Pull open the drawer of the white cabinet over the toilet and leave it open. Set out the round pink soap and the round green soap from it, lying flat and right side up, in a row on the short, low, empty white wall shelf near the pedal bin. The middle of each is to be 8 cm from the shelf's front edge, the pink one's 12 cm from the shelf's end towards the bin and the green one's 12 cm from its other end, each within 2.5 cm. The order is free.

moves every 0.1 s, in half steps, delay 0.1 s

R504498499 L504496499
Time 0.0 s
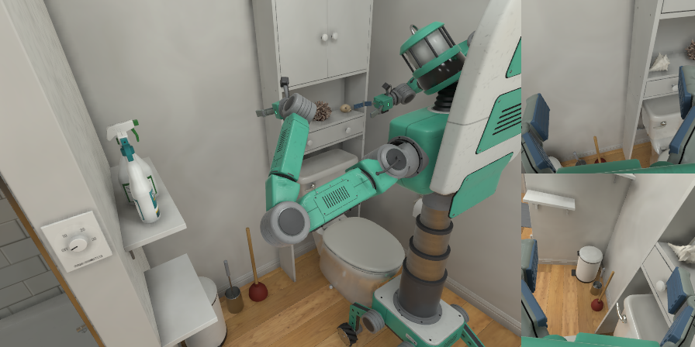C527 R605599569405520476474493596116e729543573 L507565502470516594593482532116e504607387

R502500499
R497510503500502494500
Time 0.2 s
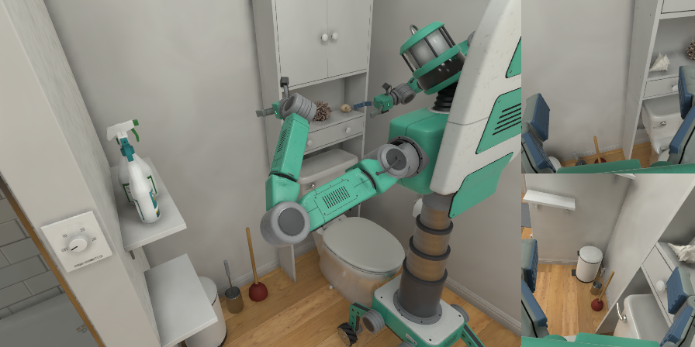C527 R605599569405520476474493596116e728543573 L507565502470516594593482532116e504607387

R489526511499504485500e477500507
R479544519498508477500e464506513
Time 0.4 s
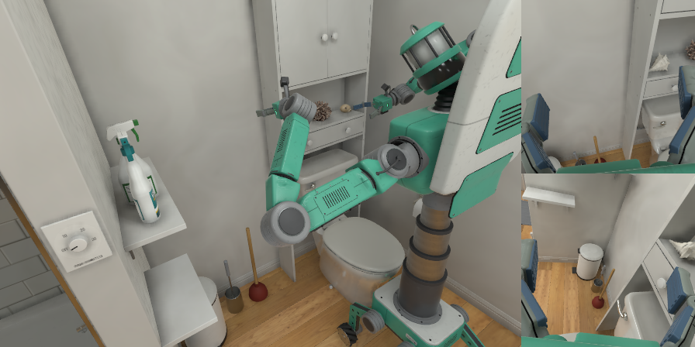C527 R605601569406523476474494597116e727542573 L507565502470516594593482532116e504607387

R472562528497512469500e451506517
R467576536498518462500e436508518
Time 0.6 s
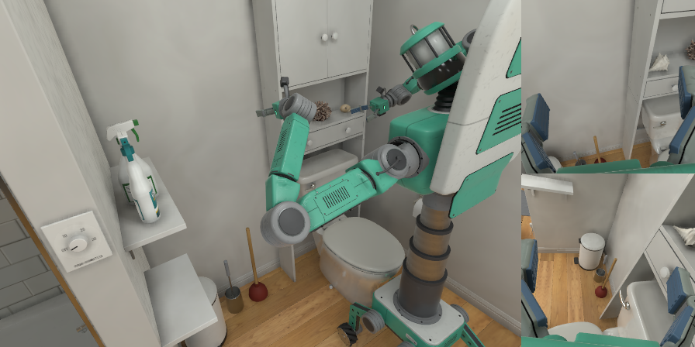C527 R602607572408532479477498597116e724543575 L507565502470516594593482533116e504607387

R461584545499524458500e426512519
R458586552500530460500e416518521
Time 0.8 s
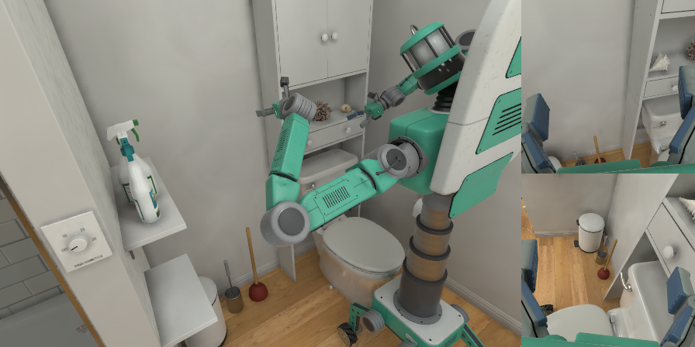C527 R597616576412546485484501599116e718544577 L507565502470516594593482533116e504607387

R452586559503538463500e407526520
R449580562506546466500e402534518
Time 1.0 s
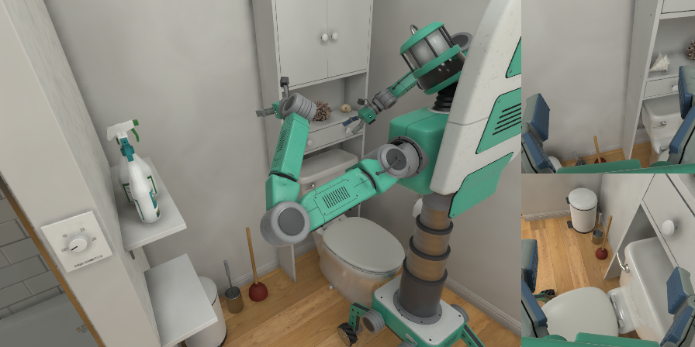C527 R592626582419558495496503600116e709545579 L507565502470516594593482533116e504607387

R442568562510552475500e401542516
R438554558511554485500e400550512
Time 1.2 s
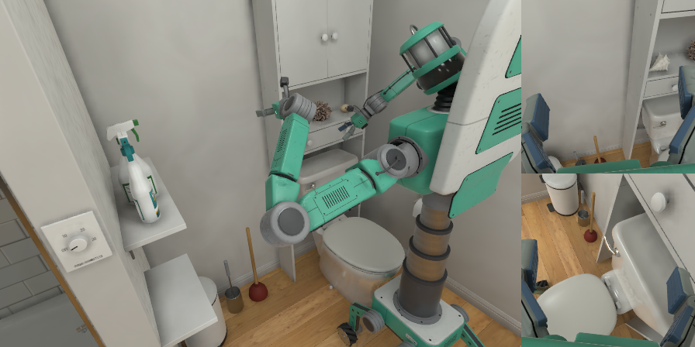C527 R586634589427568510514500599116e699549580 L506565502470516594593482533116e504607387

R436542550513556495500e402556507
R438528540512554504500e407558503
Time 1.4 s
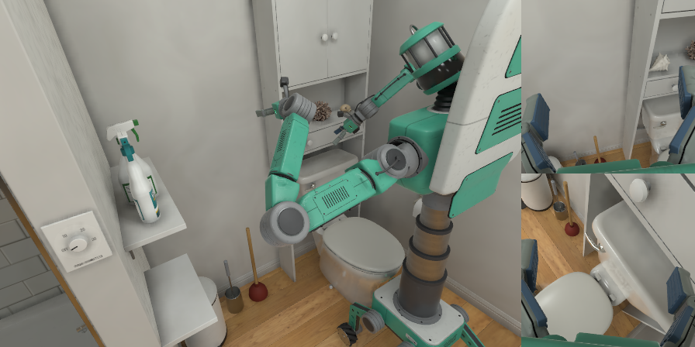C527 R578640595434570527533495594116e688554582 L506565502470516594593482533116e504607387

R440514529513552512500
R445504519512548519500
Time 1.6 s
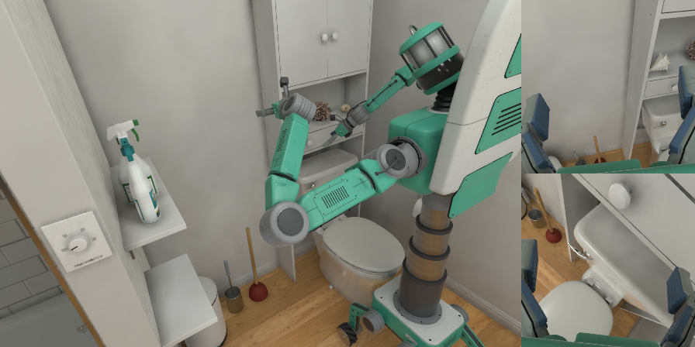C527 R571643599439567542551492586116e678560582 L506565502470516594593482533116e504607387

R452500509511542524500e432552489
R461494504511534524500e443550490
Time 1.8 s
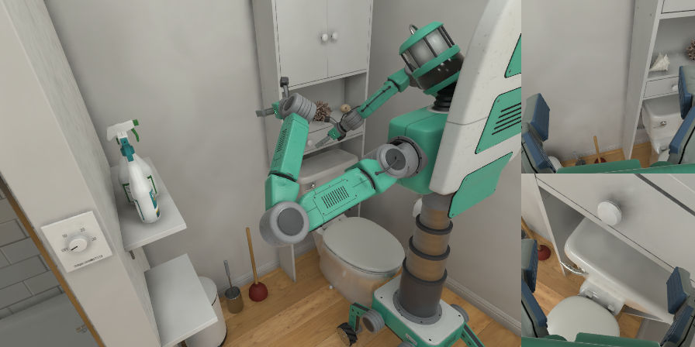C527 R564644601444559558568494573116e667567580 L506565502470516594593482533116e504607387

R470492501508528521500e453542490
R482492498506520515500e464530490
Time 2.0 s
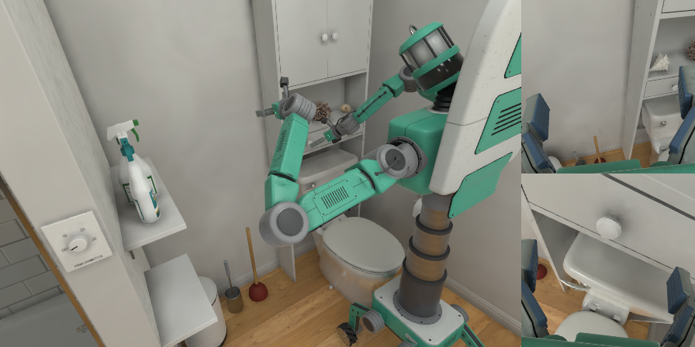C527 R560643601446554565576497565116e662572580 L506565502470516594593482533116e504607387

R492494497504512509500
R499496496
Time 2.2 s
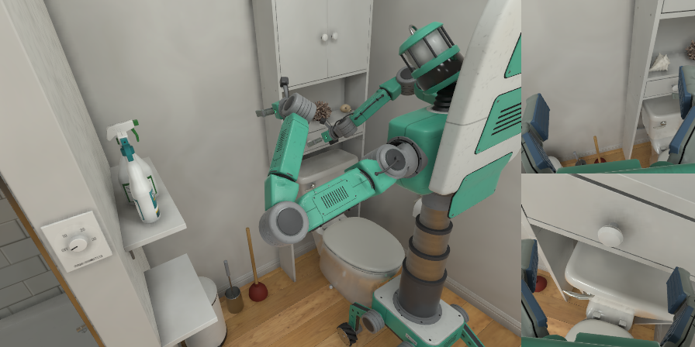C527 R559643601447551568579499562116e661573579 L506565502470516594593482532116e504607387

hold
R503496501501500502500
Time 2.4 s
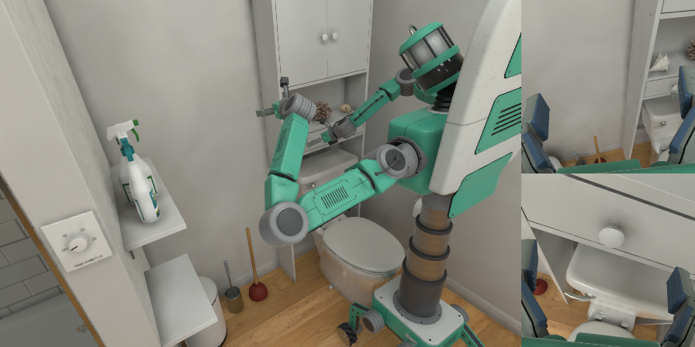C527 R558643601448551569579500561116e660573579 L507565502470516594593482532116e504607387

hold
R503498501500500500479
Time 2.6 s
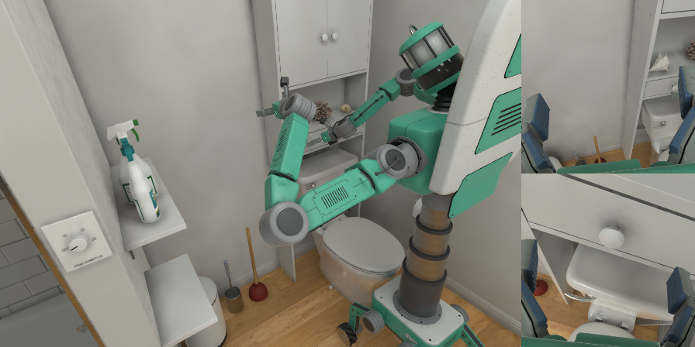C527 R558643601447550569579500561116e660573579 L507565502470516594593482532116e504607387

R497504510
R487512522500500500460
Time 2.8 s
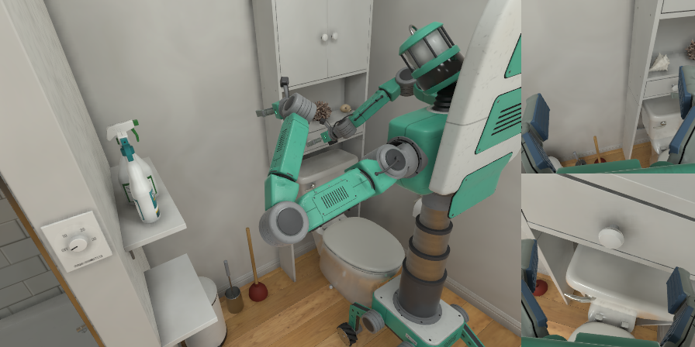C527 R558643601447550569579500561116e660574579 L507565502470516594593482532116e504607387

R480520531500500500460
R477522536500500500460
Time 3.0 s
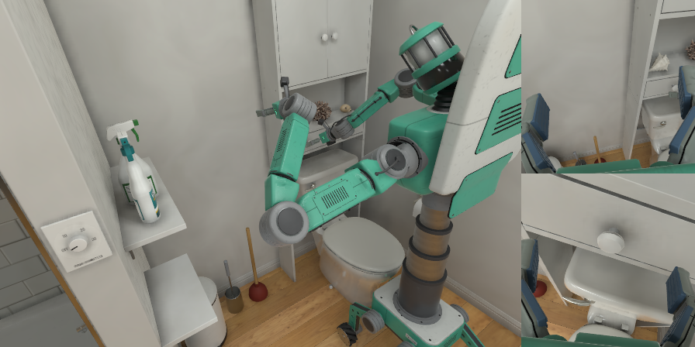C527 R556645604448550569579500561109e659575578 L507565502470516594593482532116e504607387

R481520535501498502460e480538499
R485514527501498502479e485534499
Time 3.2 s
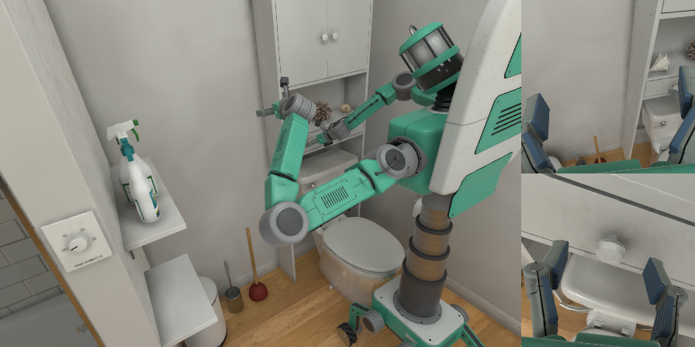C527 R553648609448550569580500561070e656578578 L506565502470516594593482533116e504607387

R493508515
R500500504
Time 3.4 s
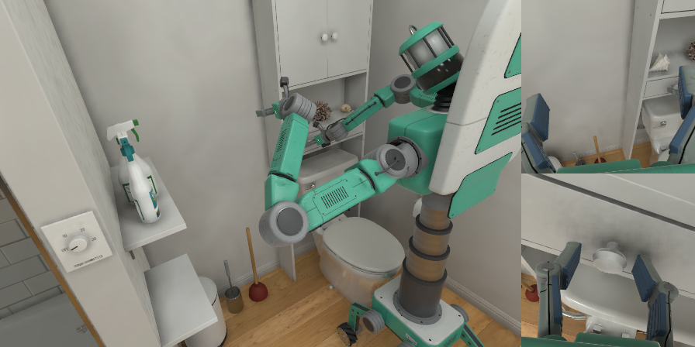C527 R551650611447550569579500561056e656581578 L507565502470516594593482533116e504607387

hold
R503496501500500500461
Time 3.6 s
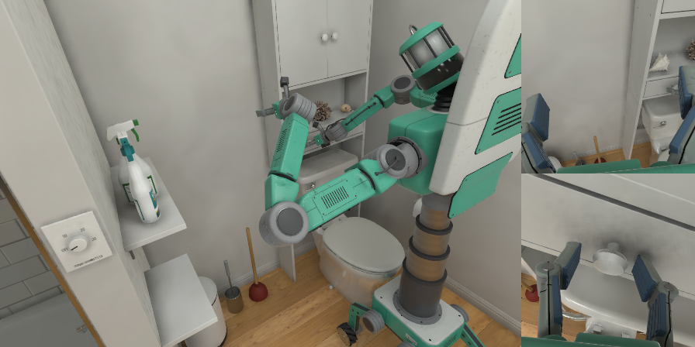C527 R551650611447550568579500561056e655582578 L507565502470516594593482532116e504607387

hold
hold
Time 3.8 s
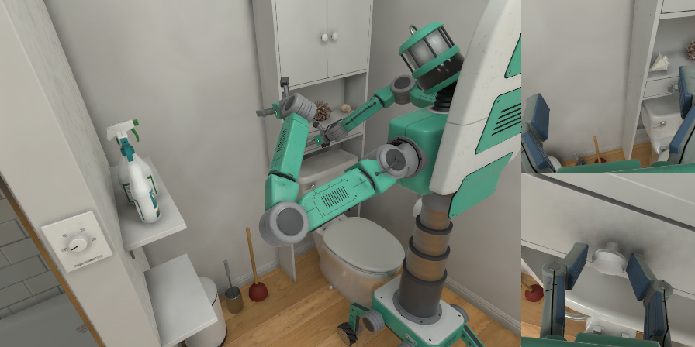C527 R551650612447550569579500561032e655582578 L507565502470516594593482532116e504607387

hold
hold
R510498486
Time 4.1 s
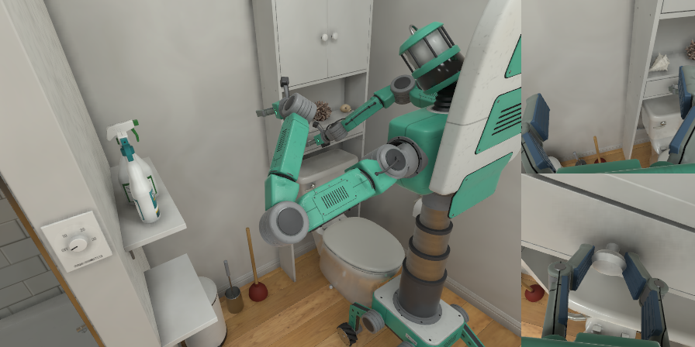C527 R551650612447550569579500561031e655582578 L507565502470516594593482532116e504607387

R521498466
R530498448e507488502
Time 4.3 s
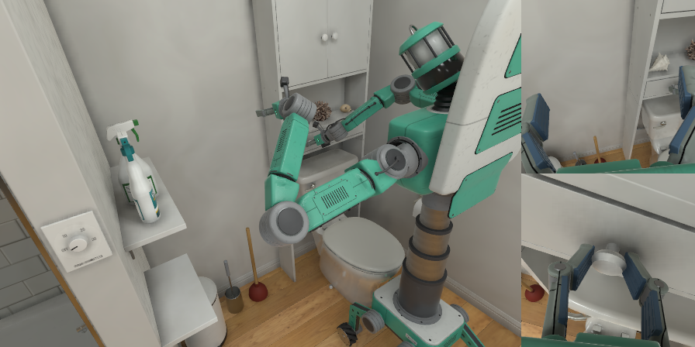C527 R552650611447550569579500561031e655582578 L506565502470516594593482532116e504607387

R535498440e508492503
R536498437
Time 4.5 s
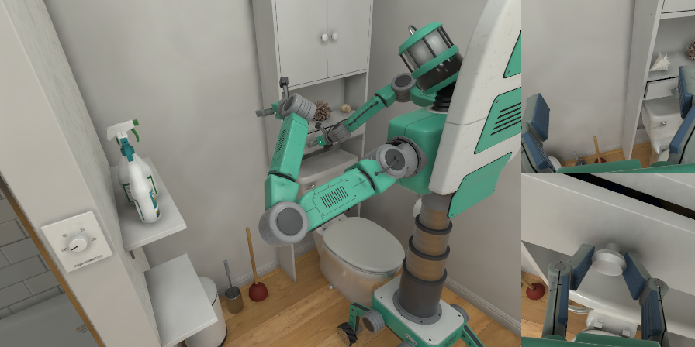C527 R555650606447550569579500561031e657580579 L506565502470516594593482532116e504607387

R536498437
R537498439e501488497
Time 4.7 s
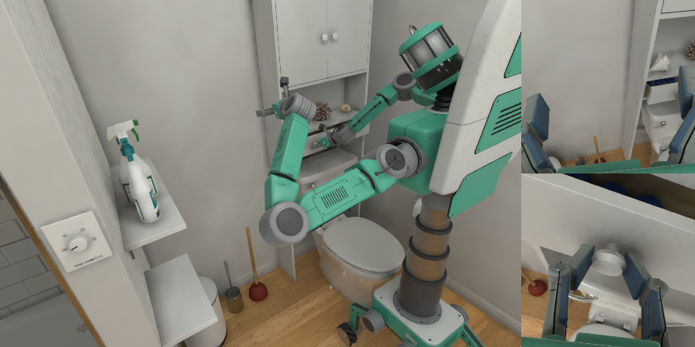C527 R558650600447550569579500561031e658578579 L507565502470516594593482532116e504607387

R535498440e501490497
R531498447e499494496
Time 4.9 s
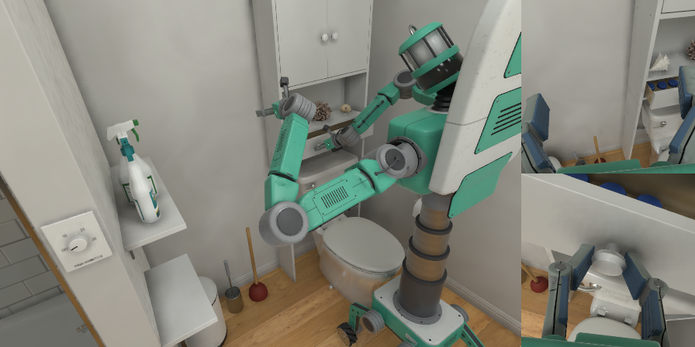C527 R562650593447550569579500561031e658576579 L506565502470516594593482532116e504607387

R525498458e496494495
R516498475e495502498
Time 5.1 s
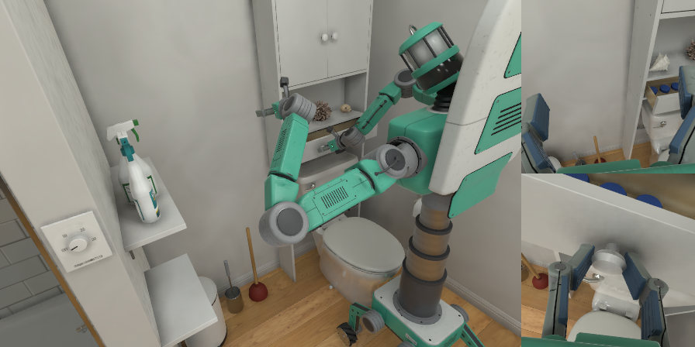C527 R565650588447550569579500561031e659575578 L506565502470516594593482532116e504607387

Re495502498
R505498496
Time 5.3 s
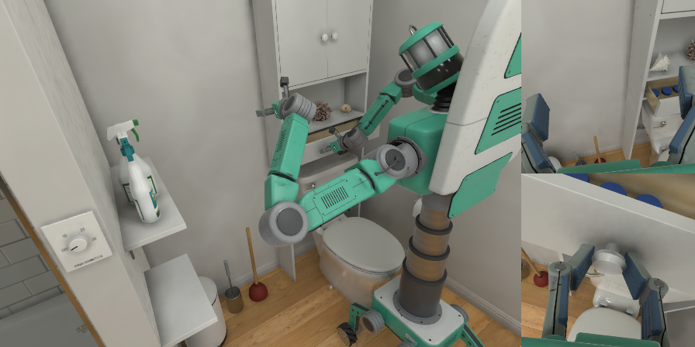C527 R566650585447550569579500561031e659575578 L507565502470516594593482532116e504607387

hold
R504498499500500500534
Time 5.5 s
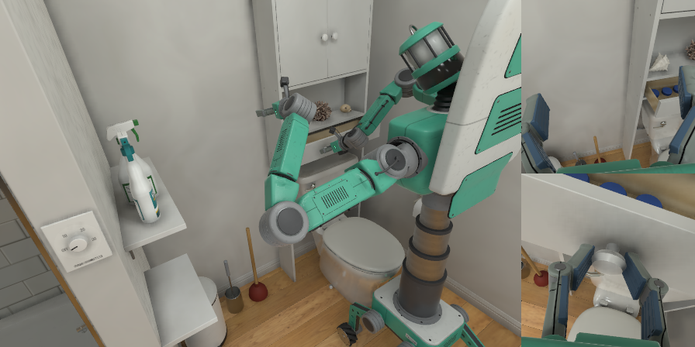C527 R567650585447550569579500561031e659575578 L507565502470516594593482532116e504607387

hold
hold
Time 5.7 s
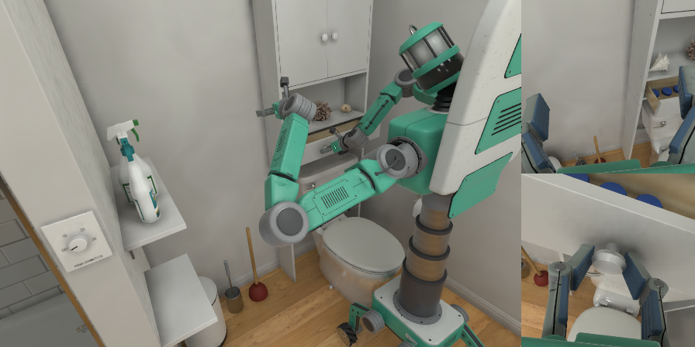C527 R567650584447550569579500561032e659575578 L507565502470516594593482532116e504607387

hold
hold
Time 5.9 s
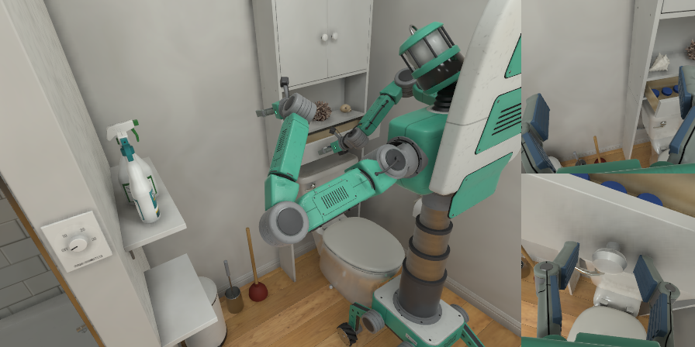C527 R567650584447550569579500561065e659575578 L507565502470516594593482532116e504607387

hold
R504494499
R510484488497500497500
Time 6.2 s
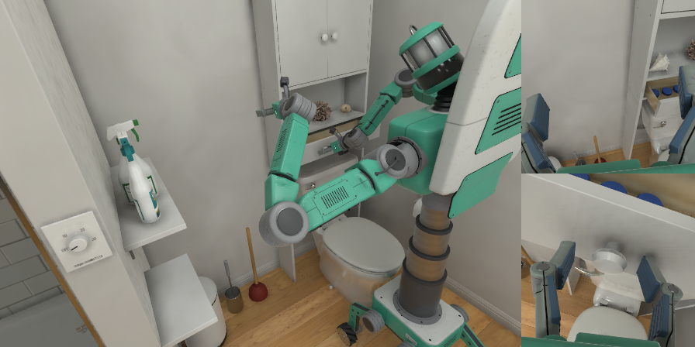C527 R567650584447550569579500561065e659575578 L507565502470516594593482532116e504607387

R519468478492500495500
R530448484483502489500e531458503
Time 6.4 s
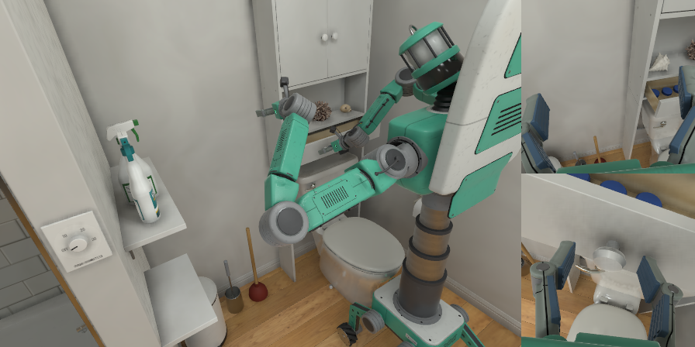C527 R568648583448552568579500561065e659573578 L506565502470516594593482532116e504607387

R542434503477504483500e552448508
R550428524473506480500e564446510
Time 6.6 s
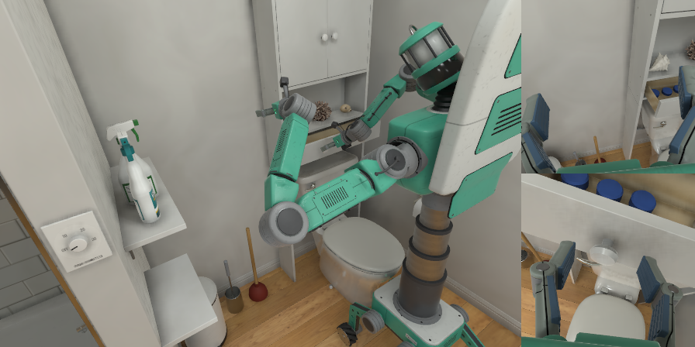C527 R571642582451559564580500560065e662569578 L506565502470516594593482532116e504607387

R552428540471508481500e568454511
R551436551469508480500e566468511
